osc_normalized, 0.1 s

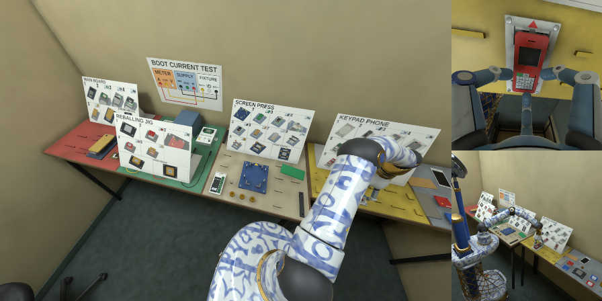R 505 -364 35, 0 0 -100, -38 -92 0, 48, tips 0 -32 135, 28 16 134, -28 16 134. Base. Camera 14 171 727, 62 17 -77, 27 -96 0

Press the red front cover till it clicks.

[0.007, -0.001, -0.004, 0.001, -0.001, 0.099, 0.43, 0.000, 0.000, 0.000, 0.011, 0.009, -0.001, -0.015, 0.006, 0.000, 0.000, 0.000, 0.000]
